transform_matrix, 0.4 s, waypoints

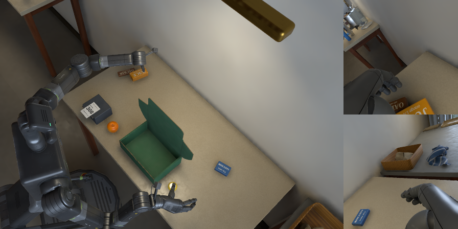R 540 -340 169, 71 42 -57, 50 -86 0, 96, tips 15 -12 123, 21 106 124, 4 106 125, -13 107 122, -28 104 102. L 604 476 106, 17 3 -99, 15 -99 0, 80, tips 15 1 125, 21 -94 125, 4 -94 126, -12 -94 122, -28 -95 107. Base. Camera 269 -662 1568, 23 45 -86, 93 -37 6
right matrix: 0.497 0.505 0.706 0.540 0.286 -0.863 0.416 -0.340 0.819 -0.005 -0.574 0.169; gripper: 0.096; thumb: 0.015 -0.012 0.123; index: 0.021 0.106 0.124; middle: 0.004 0.106 0.125; ring: -0.013 0.107 0.122; little: -0.028 0.104 0.102
left matrix: 0.975 0.146 0.168 0.604 0.144 -0.989 0.026 0.476 0.170 -0.001 -0.985 0.106; gripper: 0.080; thumb: 0.015 0.001 0.125; index: 0.021 -0.094 0.125; middle: 0.004 -0.094 0.126; ring: -0.012 -0.094 0.122; little: -0.028 -0.095 0.107
base: 0.000 0.000 0.000

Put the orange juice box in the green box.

right matrix: 0.497 0.505 0.706 0.539 0.287 -0.863 0.415 -0.339 0.819 -0.004 -0.574 0.170
left matrix: 0.975 0.144 0.169 0.604 0.141 -0.990 0.026 0.476 0.171 -0.001 -0.985 0.093; gripper: 0.072; thumb: 0.015 -0.002 0.124; index: 0.021 -0.088 0.125; middle: 0.004 -0.090 0.125; ring: -0.012 -0.090 0.122; little: -0.027 -0.087 0.109
